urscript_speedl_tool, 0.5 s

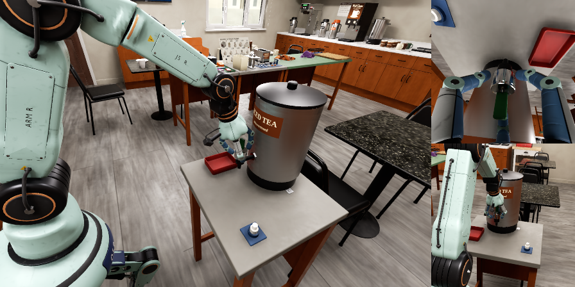R 95 400 536, 34 93 11, -6 -10 99, 51, tips 0 -33 146, 29 16 146, -29 17 146. Camera 1365, 1 57 82, 100 -3 0

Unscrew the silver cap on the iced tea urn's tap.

speedl(in_tool([0.000, 0.000, 0.000, 0.00, -0.01, 1.92]), a=5)
rq_move(164)
set_thumb([0.000, 0.000, 0.000])
set_index([0.000, 0.000, 0.000])
set_middle([0.000, 0.000, 0.000])
